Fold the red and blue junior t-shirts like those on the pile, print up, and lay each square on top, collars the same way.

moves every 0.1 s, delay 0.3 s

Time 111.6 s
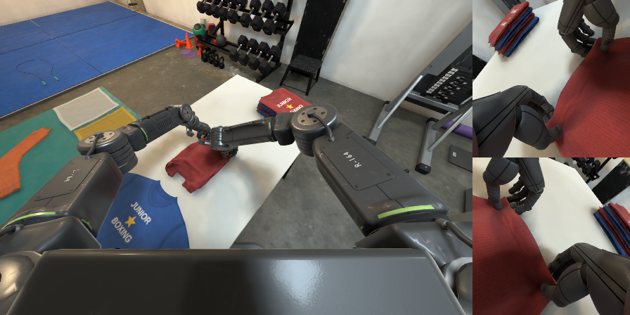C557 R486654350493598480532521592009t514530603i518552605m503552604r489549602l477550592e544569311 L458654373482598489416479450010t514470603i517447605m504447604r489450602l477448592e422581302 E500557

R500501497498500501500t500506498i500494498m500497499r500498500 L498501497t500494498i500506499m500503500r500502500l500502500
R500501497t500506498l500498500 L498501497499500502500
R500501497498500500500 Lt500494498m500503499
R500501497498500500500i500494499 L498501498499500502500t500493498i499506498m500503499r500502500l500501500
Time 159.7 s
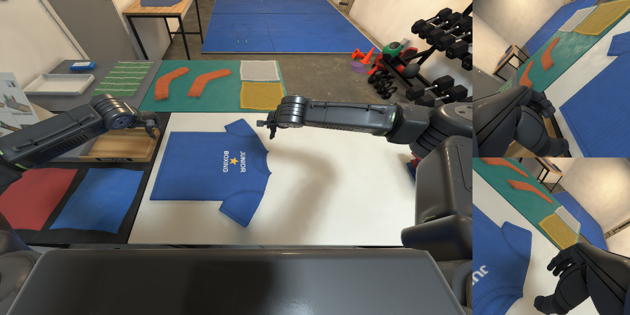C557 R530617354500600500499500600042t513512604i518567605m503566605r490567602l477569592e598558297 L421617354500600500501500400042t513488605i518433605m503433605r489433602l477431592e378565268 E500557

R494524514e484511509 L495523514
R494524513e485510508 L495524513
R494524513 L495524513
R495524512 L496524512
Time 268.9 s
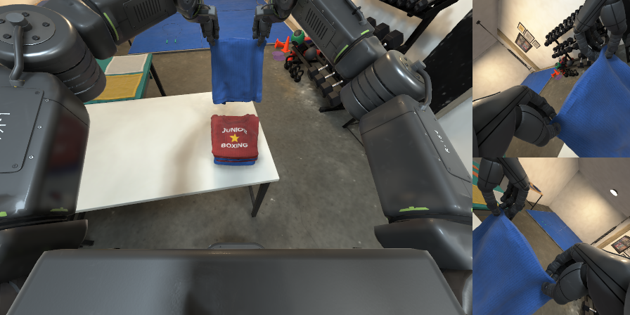C557 R516561405492598519466479592005t513533603i518550605m504550605r489545602l477547592e562545312 L478561405507598520467521408002t514465602i517451604m503450604r489454602l477452592e432531308 E500557

hold
hold
hold
hold
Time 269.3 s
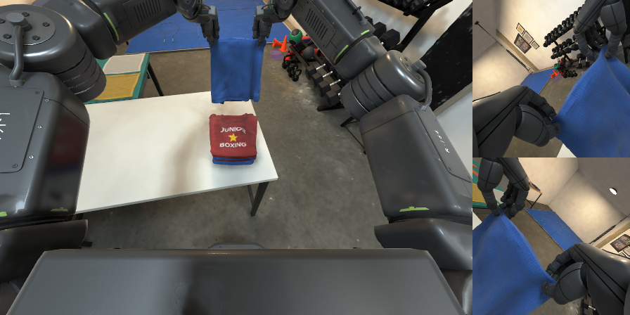C557 R517561404493598519466480592005t513533603i518550605m504550605r489545602l477547592e563544311 L479561404507598519467521408002t514465602i517451604m503450604r489454602l477452592e433530307 E500557

hold
hold
hold
hold
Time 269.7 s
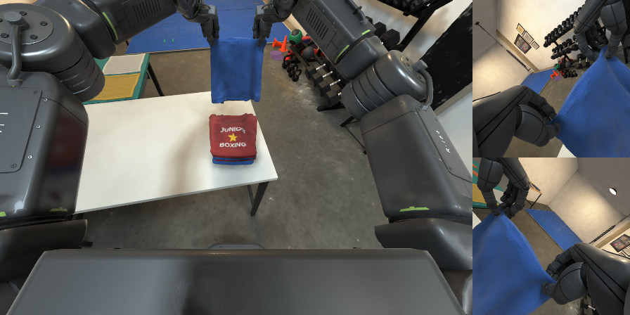C557 R517561404493598519466479592005t513533603i518550605m504550605r489545602l477547592e563544311 L479561404507598520467521408002t514465602i517451604m503450604r489454602l477452592e433530308 E500557

hold
hold
hold
L500500498
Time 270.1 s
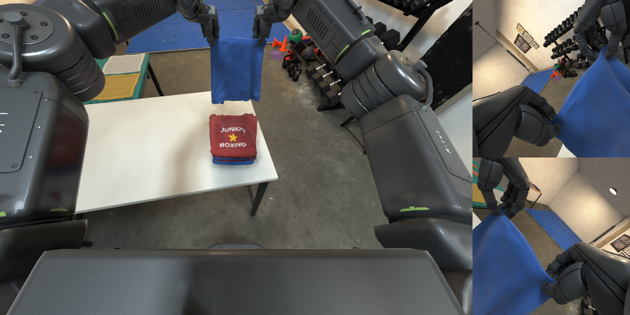C557 R517561404493598519466479592005t513533603i518550605m504550605r489545602l477547592e563544311 L479561404507598520467521408002t514465602i517451604m503450604r489454602l477452592e433530307 E500557

hold
hold
hold
hold
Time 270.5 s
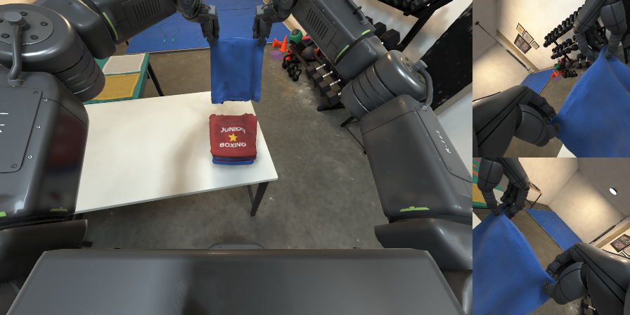C557 R517561404493598519466479592005t513533603i518550605m504550605r489545602l477547592e563544311 L479561404507598520467521408002t514465602i517451604m503450604r489454602l477452592e433530307 E500557

hold
hold
hold
hold
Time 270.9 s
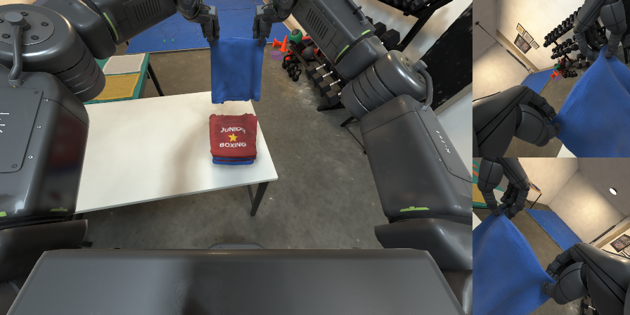C557 R517561404493598519466479592005t513533603i518550605m504550605r489545602l477547592e563544311 L479561404507598520467521408002t514465602i517451604m503450604r489454602l477452592e433530308 E500557

hold
hold
hold
hold
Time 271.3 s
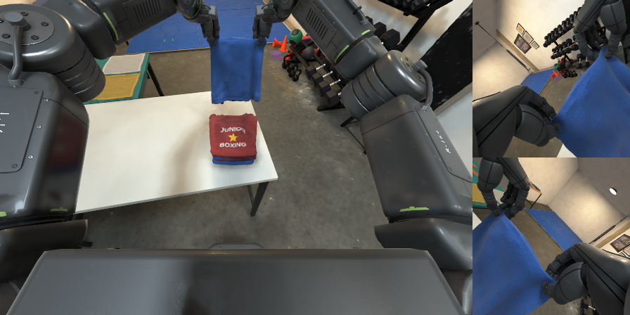C557 R517561404493598519466479592005t513533603i518550605m504550605r489545602l477547592e563544311 L479561404507598520467521408002t514465602i517451604m503450604r489454602l477452592e433530307 E500557

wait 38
R499502500 L499502499
R498505502 L498505501
R498508504 L497508503
R498510505 L497509504500499500500
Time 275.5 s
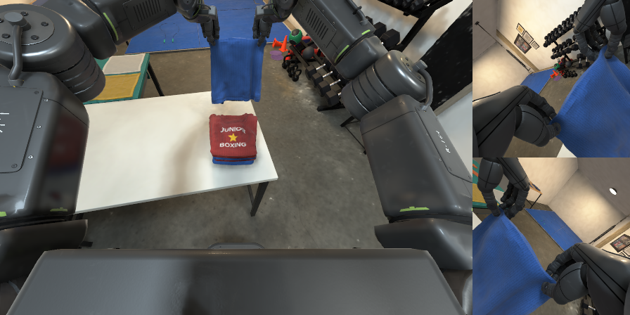C557 R517561404493598519466479592005t513533603i518550605m504550605r489545602l477547592e563544311 L479561404507598520467521408002t514465602i517451604m503450604r489454602l477452592e433530308 E500557

R498511505500499500500 L497511504
R497512505 L497511504
R497512504 L497512503
R497513503 L497512503
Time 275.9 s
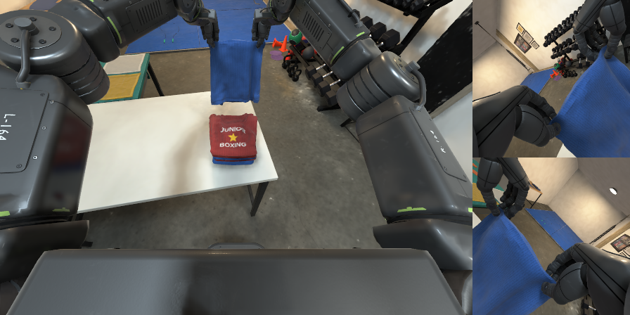C557 R516564406493598519466480592005t513533603i518550605m504550605r489545602l477547592e560545312 L478564406507598520468521408002t514465602i517451604m503450604r489454602l477452592e434533308 E500557

R496514503 L497514502500499500500
R497514502501499500500 L496514502
R497514502 L496514501
R497513500 L497513500
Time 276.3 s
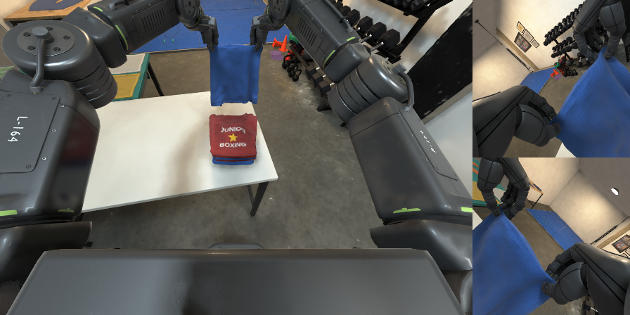C557 R515568408492598519465480591005t513533603i518550605m504550605r489545602l477547592e557547312 L477568408507598519468521408002t514465602i517451604m503450604r489454602l477452592e435536309 E500557

R497512499 L497512498501499500500
R498512498 L497511497
R498510497 L497511496
R498509494 L497510494
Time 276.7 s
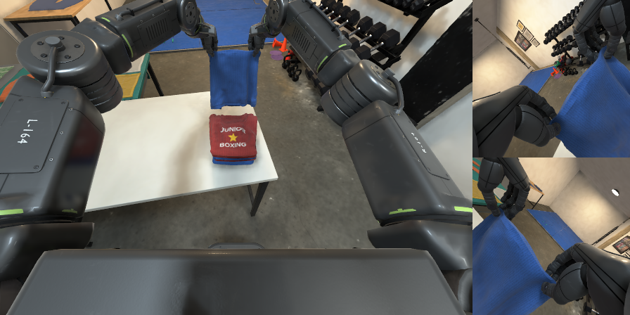C557 R513573410492598519464479591005t513533603i518550605m504550605r489545602l477547592e555549312 L476573409507598519469521407002t514465602i517451604m503450604r489454602l477452592e435538310 E500557

R499508490501500500500 L499508491501500500500
R500508486502500501500 L500507486
R501507481 L500506481502500500500e481491494
R502506478502500501500 L501506477503500499500
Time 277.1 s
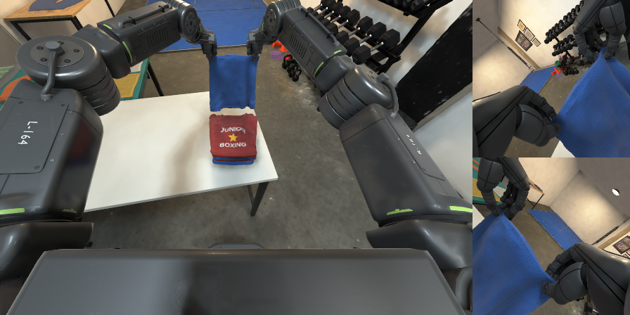C557 R513576409492598520464479591005t513533603i518550605m504550605r489545602l477547592e557552312 L475577408507598520470521407002t514465602i517451604m503450604r489454602l477452592e432539309 E500557

R502506475503500501500 L500506475503500499500
R502506473503499502500e532510492 L501506473503500499500
R502507473503499502500e529510492 L501507473503500499500
R502507474503499502500 L501507474503501498500
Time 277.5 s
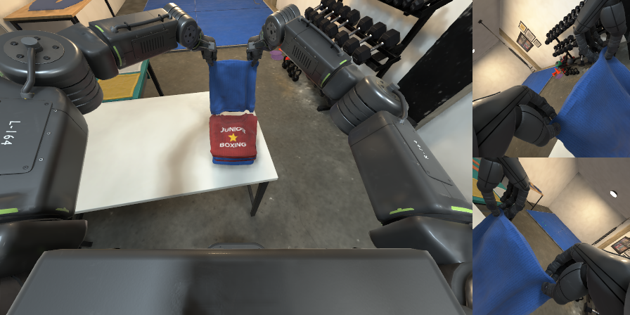C557 R513579404492597522464476590005t513533603i518550605m504550605r489545602l477547592e567556311 L475579403507597523470524408002t514465602i517451604m503450604r489454602l477452592e424535307 E500557

R502508475503500501500 L501508475503501498500
R501509476503500502500 L500509475503500499500
R501509476503500502500 L500509475503500499500
R501509476503500502500 L500510475503500499500
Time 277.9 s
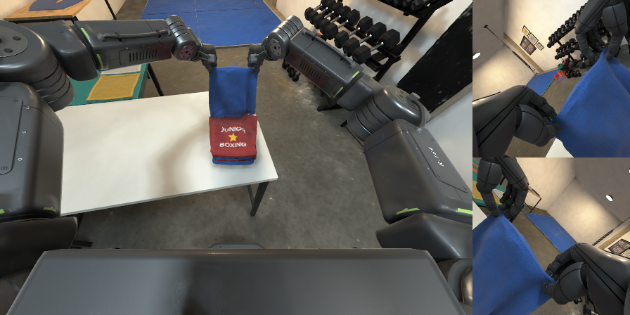C557 R513581396490596526464472589005t513533603i518550605m504550605r489545602l477547592e576560308 L476581395509596527470528409002t514465602i517451604m503450604r489454602l477452592e417533304 E500557

R501509475504500501500 L501510475503500498500
R501510475504500501500 L500510475504500498500e485507494
R501510475504500502500 L500510476504500498500e485509494
R501510476504500502500 L500511476504500499500
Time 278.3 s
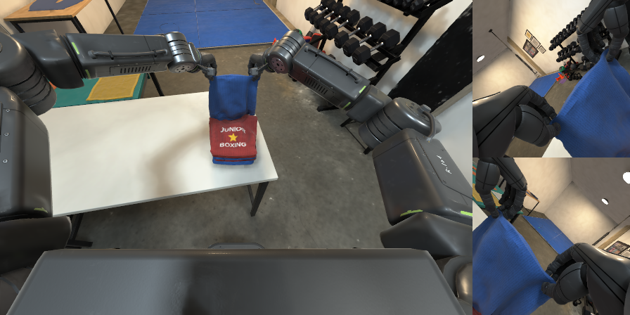C557 R514585389488595530465468588005t513533603i518550605m504550605r489545602l477547592e583564305 L476584388510595530470532410002t514465602i517451604m503450604r489454602l477452592e411534301 E500557

R501510476504500502500 L500511476504500499500
R501511477504500502500 L500511477504500499500
R500512477504500502500 L501511477505500498500
R501512478504500502500 L501512478505500498500
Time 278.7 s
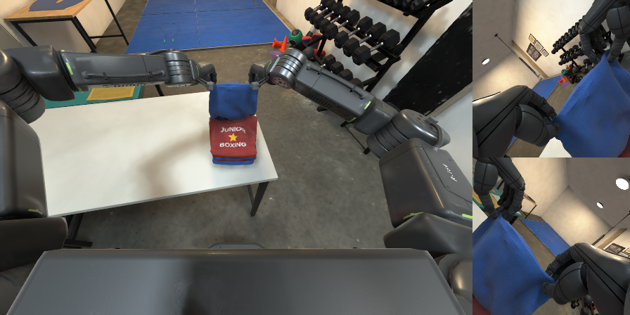C557 R514588382486593534466463586005t513533603i518550605m504550605r489545602l477547592e589568301 L476588380511593535471536412002t514465602i517451604m503450604r489454602l477452592e406538299 E500557

R501512479504500501500 L501512478504500498500
R501513479504500501500 L500513479504501499500
R501513480504499501500e509510490 L500512480504500499500
R501513481504500502500 L500513481504500499500
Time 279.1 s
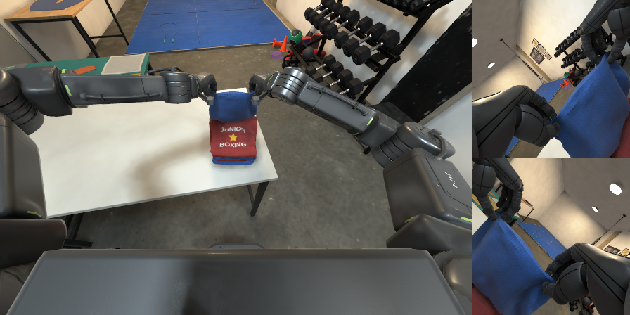C557 R514592375485591539467458585005t513533603i518550605m504550605r489545602l477547592e593573297 L476592374513591540472542414002t514465602i517451604m503450604r489454602l477452592e401543297 E500557

R501513482504500502500 L500513482504500498500e494514496
R500513482504500502500 L500514482504500498500
R500513483 L500514483504500499500
R500513483503500501500 L500513483504500499500
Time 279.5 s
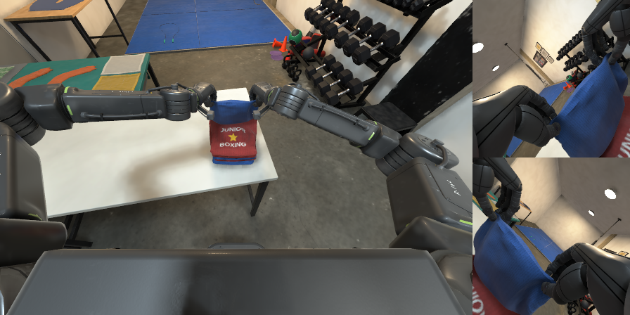C557 R514596369483589543467454582005t513533603i518550605m504550605r489545602l477547592e596577294 L476596368514589544472546416002t514465602i517451604m503450604r489454602l477452592e398548295 E500557

R501513485503500501500 L500513485503500499500
R501513486504500502500 L500513486503500499500
R501512487 L500512487503500499500
R501511487503500501500 L500511487503500499500
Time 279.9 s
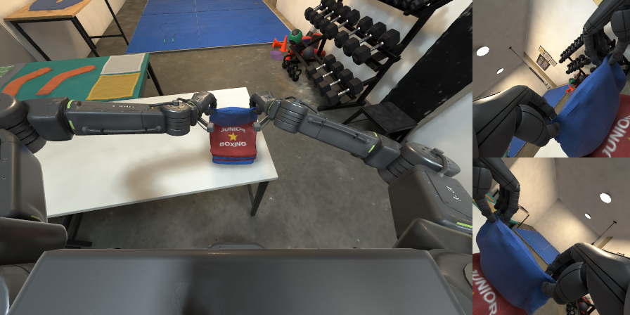C557 R514600364482587546468450581005t513533603i518550605m504550605r489545602l477547592e598581290 L477600362515586548473550418002t514465602i517451604m503450604r489454602l477452592e396552294 E500557

R500510488503500501500 L500510488503500499500
R500509489503500501500 L500509489503501499500
R500508491 L500508491
R501507492502500501500 L500507492502500499500
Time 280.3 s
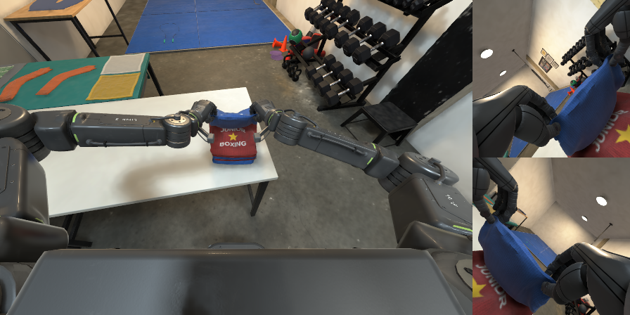C557 R514604360480585549469447579005t513533603i518550605m504550605r489545602l477547592e599585287 L477604359516585551474553420002t514465602i517451604m503450604r489454602l477452592e395557292 E500557

R501505494 L500505494
hold
hold
hold
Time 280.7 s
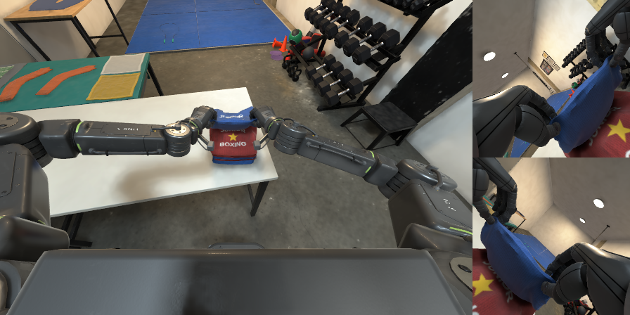C557 R514607357479583552470444577005t513533603i518550605m504550605r489545602l477547592e600587284 L477607356517583553474556421002t514465602i517451604m503450604r489454602l477452592e394560292 E500557

L500499499
hold
L501499499
R501500499
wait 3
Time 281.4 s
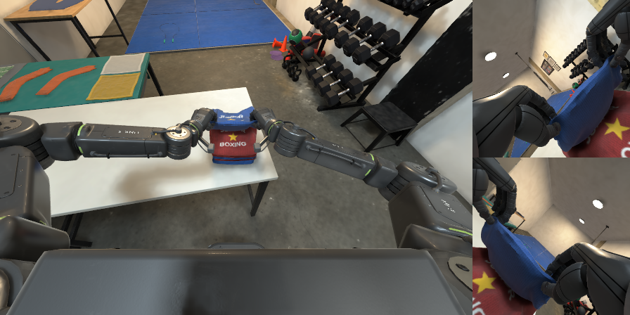C557 R515607357479583552470444577005t513533603i518550605m504550605r489545602l477547592e600587284 L477607356518583553474556421002t514465602i517451604m503450604r489454602l477452592e394560292 E500557

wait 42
R500501497501500500500 L500501497501500500500
R500503495 L500503495
R500505493502500501500 L500505493502500499500e501505499
R500506491503500501500 L499507491503500499500e499505498
R500508490504499501500 L499509490504500499500
R500510488504499501500 L499511489504500499500
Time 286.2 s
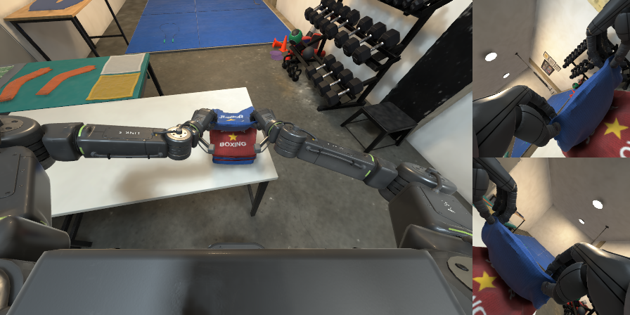C557 R515608356479583553470443577005t513533603i518550605m504550605r489545602l477547592e600588283 L477608355518582554474557422002t514465602i517451604m503450604r489454602l477452592e394561291 E500557

R500512488504500502500 L499512488504500499500
R500512487504500502500 L499512487504500499500
R500513487504500502500e501510488 L499513486504501499500
R500513486504500501500e501509488 L500513486504501498500
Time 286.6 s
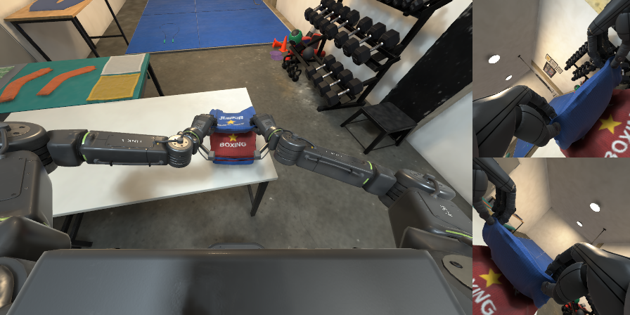C557 R515612353478580556470440574005t513533603i518550605m504550605r489545602l477547592e601592279 L477612352519580557475560424002t514465602i517451604m503450604r489454602l477452592e394565290 E500557

R500514486504500501500e501510488 L500514486504500498500
R500514486504500502500e500511487 L500515486504500498500
R500515486504500502500 L500515486504500499500
R501514487504500502500 L500514487504500499500
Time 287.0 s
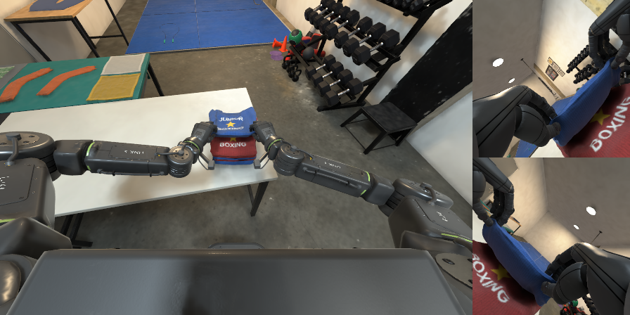C557 R514616349476577559471436571005t513533603i518550605m504550605r489545602l477547592e601596275 L477616348520577561475564427002t514465602i517451604m503450604r489454602l477452592e394570289 E500557

R501513487503500501500 L500513487504500499500
R501512488503500501500 L500512488503500499500
R500511489503500501500 L500511489503500499500
R500510491 L500510491
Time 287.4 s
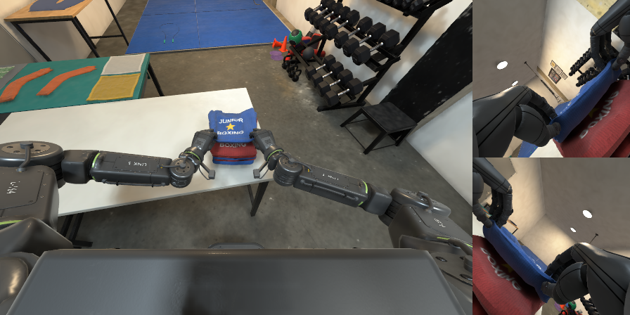C557 R514621345475574563473432569005t513533603i518550605m504550605r489545602l477547592e601599271 L477621344521574564476567430002t514465602i517451604m503450604r489454602l477452592e394575287 E500557

R500508492502500501500 L500508492502500499500
R500506494 L500506494
R500504495 L500504495
L500502497501500500500
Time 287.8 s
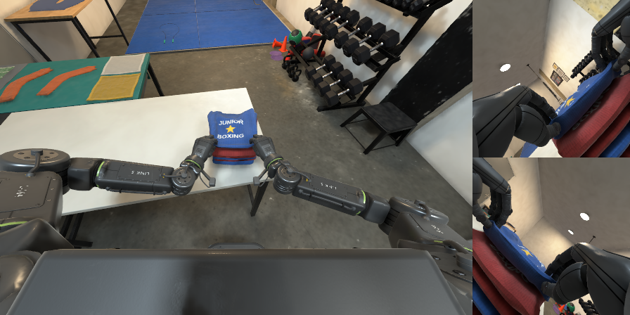C557 R515625342474572565473430567005t513533603i518550605m504550605r489545602l477547592e601602267 L477625341522572566477570432002t514465602i517451604m503450604r489454602l477452592e394578286 E500557

R501500498501500500500
hold
hold
R500500499
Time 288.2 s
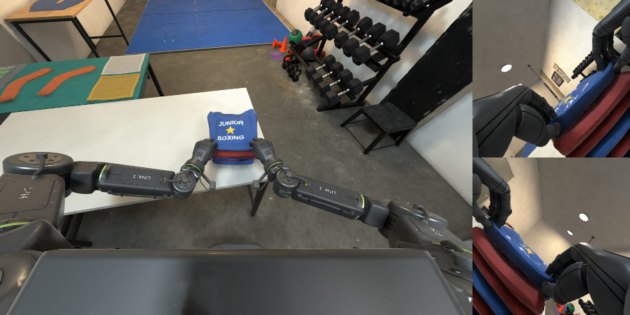C557 R515626341474571565474430566005t513533603i518550605m504550605r489545602l477547592e601603266 L477626340522571567478571433002t514465602i517451604m503450604r489454602l477452592e394579285 E500557

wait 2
R501499498 L500500498
R501499497 L501500497
R502499496 L501500496
R502500495 L502499495
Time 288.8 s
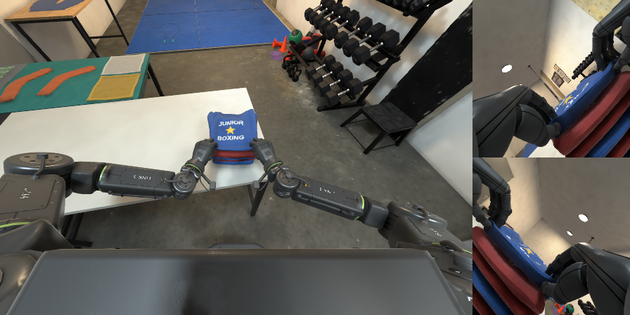C557 R515626341474571566474429566005t513533603i518550605m504550605r489545602l477547592e601603266 L477626340522571567478571433002t514465602i517451604m503450604r489454602l477452592e394579285 E500557

R502500495 L502499494
R502500494 L502500494e502500502
R502500495 L502500495e502499503
R502500495 L501500496
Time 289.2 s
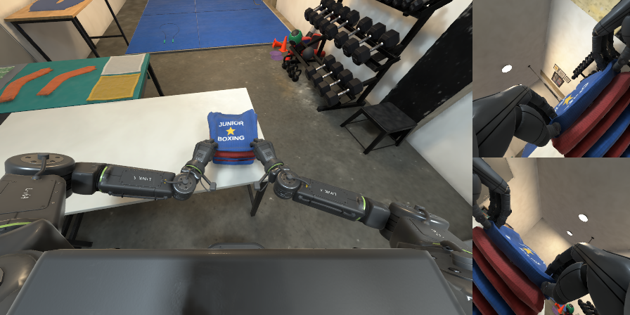C557 R515626340474571566474429566005t513533603i518550605m504550605r489545602l477547592e602603265 L478626339522571567478571433002t514465602i517451604m503450604r489454602l477452592e394580285 E500557

L501499497
hold
R500499499
hold
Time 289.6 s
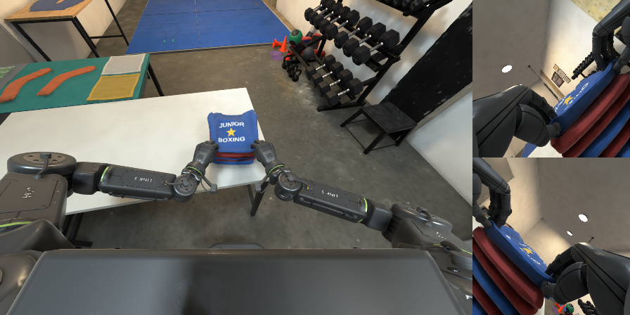C557 R516626339474571566474429566005t513533603i518550605m504550605r489545602l477547592e602602264 L478626338522571567478571433002t514465602i517451604m503450604r489454602l477452592e395579286 E500557

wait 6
R500499498t501506498 Lt500497499i500504499
Rt500502500i500497499m500499499r500503500l500503500 L500499498t500501501i500501500m500500501r500497500l500498500
R500498498t500494501i500502500m500503500r500508500l501506500 Lt499508502i500497501m500497501r500493500l500495500
Rt500492501i500503500m499504500l500507500 Lt499510502i500495501m500496501r500492500l500495499
Rt500492501i500504500m499504500r500506500l500506500 Lt499509501l500494500
Rt500496501r500503500l500504500 L500499499t500505501l500496500
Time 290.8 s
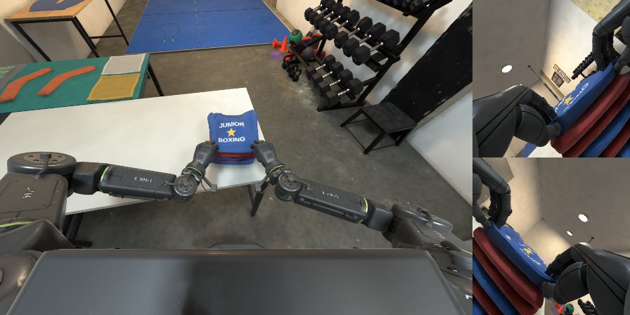C557 R516626339474571566474429566007t513531604i518551605m504551605r489548602l477549592e602602264 L478626338522571567478571433005t513467603i517450605m503449605r489451602l477450592e395579286 E500557

Ri500501500
hold
Rt500498500i500502500m500502500r500503500l500503500 Lt500502500i500498500m500497500r500497500l500497500
R500499498
L500499498
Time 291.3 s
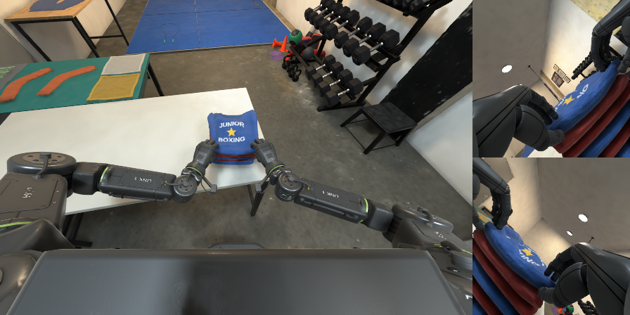C557 R516626339474571566474429566018t513524605i518555605m503555605r489555602l477556592e602602264 L478626338522571567478571433018t513476605i517445606m503446605r489445602l477444592e395579286 E500557

hold
Rt500497500i500503500m500503500r500503500l500503500 Lt500503500i500497500m500497500r500497500l500497500
L500499499
R500499499
hold
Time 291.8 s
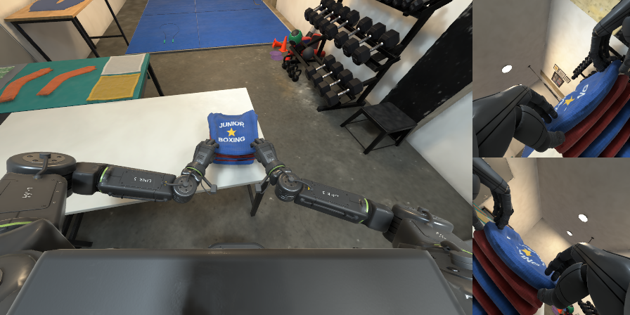C557 R516626338474571566474429566023t513522605i518557605m503557605r489557602l477559592e602602264 L478626337522571567478571433023t512478605i517443606m503443606r489442602l477441592e395579286 E500557

hold
hold
Rt500497500i500503500m501503500r500503500l500503500 Lt500503500i500497500m500497500r500497500l500497500
L500499499
R500499498
Rm500501500
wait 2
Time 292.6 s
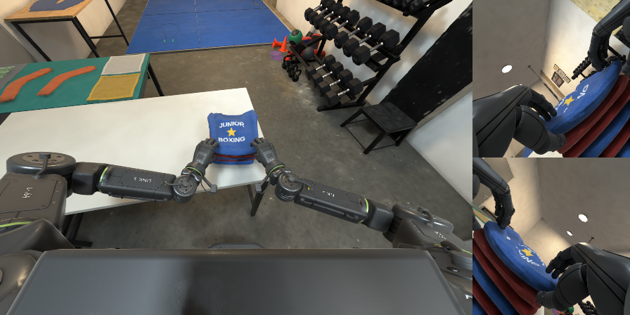C557 R516626338474571566474429566032t513517605i518562605m504562605r489562602l477564592e602602264 L478626337522571567478571433032t512482604i517439606m503438606r489438602l477436592e395579286 E500557

Rt500497500i500503500m500503500r500503500l500503500 L500499498t500503500i500497500m500497500r500498500l500497500
hold
R500499499
hold
Rt500497500i499503500m500503500r500503500l500503500 Lt501504500i500497500m500497500r501496500l500497500
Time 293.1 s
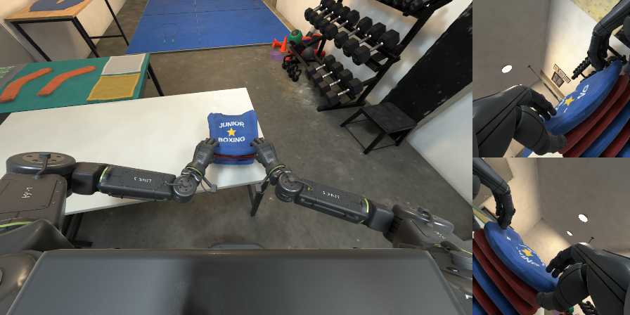C557 R516626338474571566474429566035t512516605i518563605m504563605r489564602l477565592e603602264 L478626337522571567478571433035t512484604i517437606m503436606r489436602l477434592e395579286 E500557

Rt500497500 L500499499
R500499499i500502500 Lr500497500
Lt500501500
R500499497 L500499497
R500499495 L500499495
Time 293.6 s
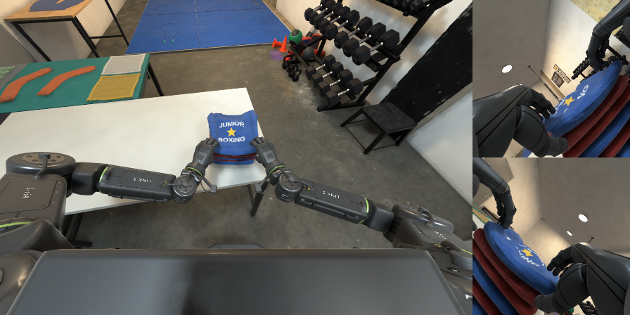C557 R516626338474571566474429566043t512512605i517567605m504567605r489568602l477569592e603602264 L478626337522571567478571433044t513489604i517433606m503432606r490432602l477431592e395579286 E500557

R501499492 L501499492e498506494
R501498490 L501498490e497508492
R501498488499500500500 L501497487499500500500e496509490
R501497486 L501496486e494507490
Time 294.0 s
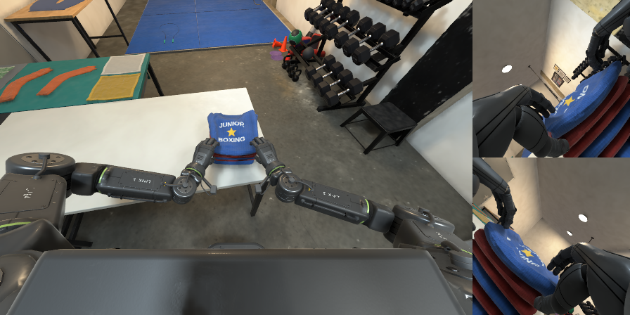C557 R516625337474571566474429565043t512512605i518567605m504568605r489568602l477569592e603602263 L478626336522571567478571433044t513489604i517433606m503432606r489432602l477431592e394580285 E500557

R501496486 L500496486e494506490
R502495486499500499500 L499495486499500500500e495505490
R502494488498500499500 L498495487499500501500e494502492
R502494489 L498494489498500501500e494500494
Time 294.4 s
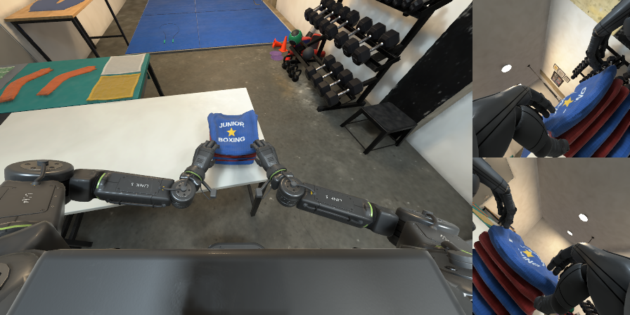C557 R516625333474571565474430566043t512512605i518567605m504568605r489568602l477569592e604602262 L478625332522571566478570432044t513489604i517433606m503432606r489432602l477430592e393583282 E500557

R501492492498500499500t500499500i500501500l500501500 L496493493498500501500i500499500l500499500
R502492495497500499500 L495491495497500501500
R503490498497500499500t500498500i500502500m500502500r500502500l500502500 L493490497497500501500t500502500i500498500m500498500r500498500l500498500
R506488499496500499500 L491488498496500501500
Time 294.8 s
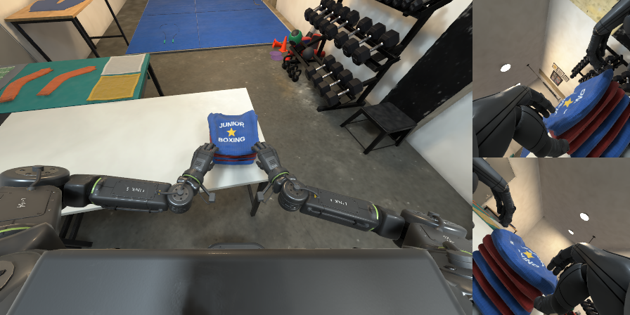C557 R517623330475573564473431568044t512511605i518567605m504568605r489568602l477570592e606600261 L478623329521573565477569431044t513489604i517433606m503432606r489432602l477430592e391583279 E500557

R509486500496500498500t500496500i500503500m500504500r500504500l500503500 L489487499496500501500t500504500i500497500m500497500r500497500l500497500
R512485501495500498500 L487485499495500502500
R514484501494500498500t500495500i500505500m500504500r500505500l501502500 L486484499494500502500t500504500i500495500m500496500r500496500l500497499
R516483502494500497500m500503500l500503499e514475506 L485483499494500502500t500503500
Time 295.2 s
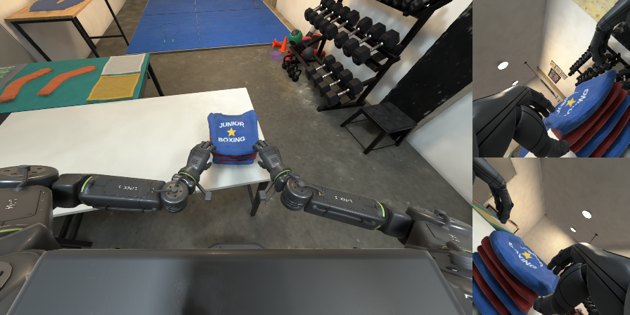C557 R519620329476576561472435570048t512509605i518569605m504570605r489570602l477572592e608597262 L475620328520576562476565428048t513491604i517430606m503430606r489430602l477428592e388579278 E500557

R517482502494500497500t501495500i500505500m500505500r500505500l500504499 L484482500493500502500t500505500i500495500m500495500r500495500l500496499
R518482502493500497500l500504499 L483482501493500502500l500496499
R518482502493500498500t500495500i500505500m500505500r501505500l500505498 L483482502493500502500t500505500i500496500m500495500r500495500l500496499
R518482503493500498500 L483482502494500502500t500504500i500497500l500497499
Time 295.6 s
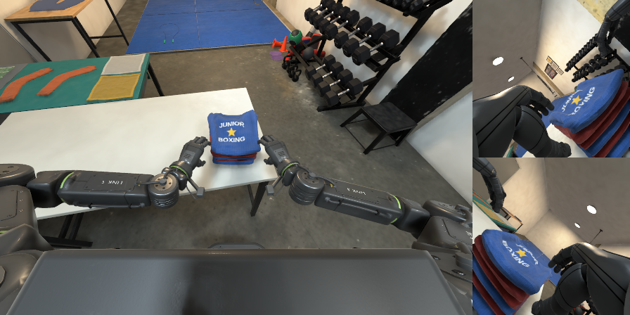C557 R523615330478580555470440574057t512504605i518575605m503574605r489575602l477575592e612590264 L470615328519580557475560424057t513495605i517425606m503426606r489426602l476424591e383573275 E500557

R518483503494500498500t500495500i500505500m500505500r500504500l500504498 L484483503494500502500t500505500i500495500m500495500r500495500l500496498
R517484503494500497500m500503500 L484484503494500503500
R515486502495500498500t500497500i500503500m500504500r500503500l500503499 L486486503495500502500t500504500i500496500m500496500r500496500l500497499
R513488502496500498500t500498500m500502500l500502499 L488488503496500502500t500502500
